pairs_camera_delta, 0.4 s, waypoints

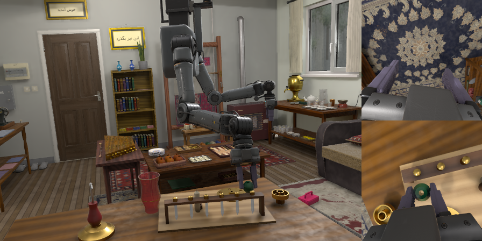R 228 218 985, 5 94 -32, -100 6 3, 34. L 582 -19 1905, 6 98 17, -13 18 -98, 94. Base. Camera 1340, -6 -98 -17

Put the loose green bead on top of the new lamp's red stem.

R: position x=-121 y=-69 z=-33 rotation rx=+0.2 ry=+3.9 rz=+0.9 grip=-9 | L: position x=+0 y=+0 z=+0 | base forward=+0 left=+0 turn_left=+0.0
